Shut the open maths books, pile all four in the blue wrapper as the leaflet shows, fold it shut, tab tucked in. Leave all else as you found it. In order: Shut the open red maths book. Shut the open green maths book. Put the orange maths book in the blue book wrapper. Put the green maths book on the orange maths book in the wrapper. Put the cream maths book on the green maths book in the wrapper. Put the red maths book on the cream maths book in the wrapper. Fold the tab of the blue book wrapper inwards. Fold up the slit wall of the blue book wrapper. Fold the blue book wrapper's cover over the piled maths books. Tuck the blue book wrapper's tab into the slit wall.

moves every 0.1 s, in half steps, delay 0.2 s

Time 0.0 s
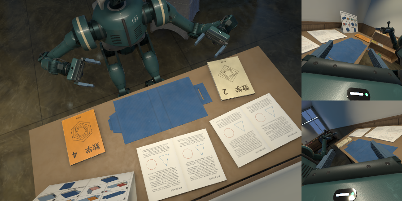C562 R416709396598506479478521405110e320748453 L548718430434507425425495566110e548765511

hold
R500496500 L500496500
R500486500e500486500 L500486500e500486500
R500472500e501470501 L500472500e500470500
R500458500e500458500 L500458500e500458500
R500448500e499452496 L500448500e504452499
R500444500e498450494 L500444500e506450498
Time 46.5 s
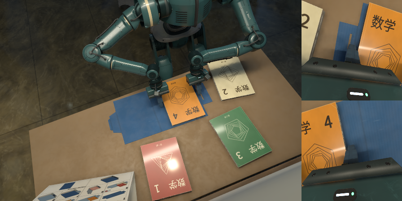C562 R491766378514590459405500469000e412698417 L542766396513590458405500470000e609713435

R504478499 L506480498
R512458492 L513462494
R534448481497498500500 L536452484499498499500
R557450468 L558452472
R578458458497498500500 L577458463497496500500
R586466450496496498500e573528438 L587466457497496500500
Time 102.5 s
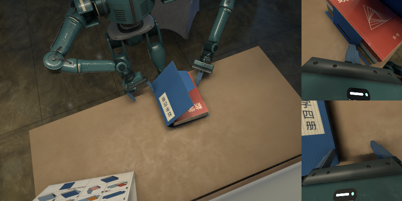C562 R470759393548581468413541472109e374688398 L539765408462557427412501547000e584690505

R546472515507500478500e507510499
R554478519507498478500
R560484519504498483500
R561490521500500503500
R560492519495500521500e599480476
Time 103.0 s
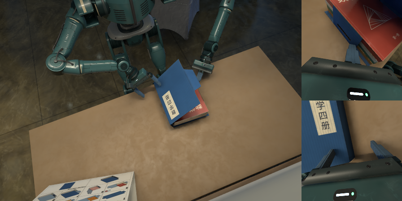C562 R482753397564572474423559474109e378692398 L539765408462557427412501547000e584690505

R556496517488500532500e617468478
R549502516487500536500e621468489
R539506514487500536500e611470498
R531510510488500535500
R521512505490500531500
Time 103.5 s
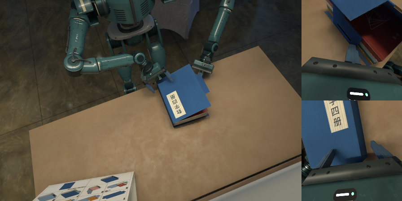C562 R497752401547582468413539471109e406686394 L539765408462557427412501547000e584690505

R512512505493500525500
R507510502495500518500
R503508500497500511500
R500504500498500507500
hold
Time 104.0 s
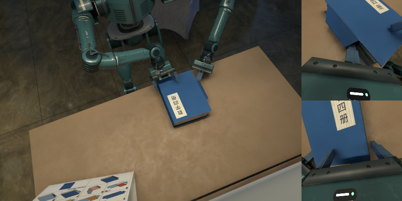C562 R501755403528588461406516469109e420683396 L539765408462557427412501547000e584690504

hold
hold
L516500521
L533496537
L551484530
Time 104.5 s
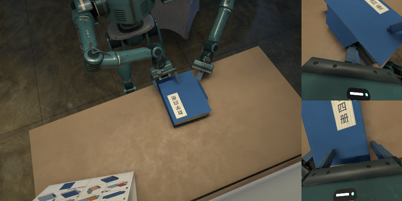C562 R501755403527588461406515469109e420683396 L539765408462557427412501547000e584689505

L553474506
L547470469
L532472439
L508490440501500501500
L488510454
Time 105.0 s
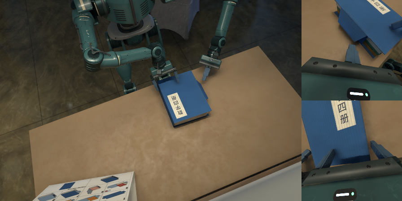C562 R501755403527588461406515469109e420683396 L550760409462557427412501547000e585677501

L482524476
L484522488
R503502500 L486514496
R506500500 L489506497
R506498500 L493502498
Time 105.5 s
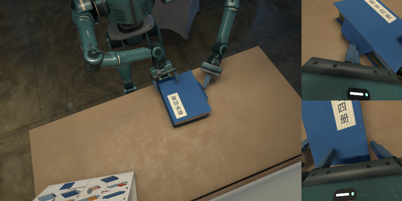C562 R501755403527588461406515469109e420683396 L547763401462558428412500547000e584681494

hold
hold
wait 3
R497500500
hold
hold
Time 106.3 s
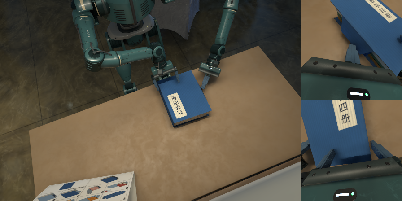C562 R502754403526588461406514469110e421683396 L546763401462557428412500547000e584682494

hold
R500498500 L496500498
R500496500 L490500498
L489500497
L489500497
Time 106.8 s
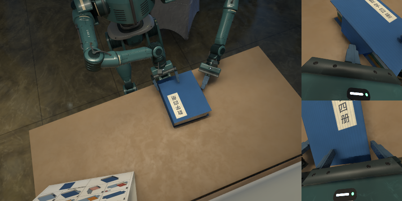C562 R501754403526588461406514469110e421683396 L545763400462558428412500547000e584682494

L489500497
L489500497
L492502497
L489500497
hold
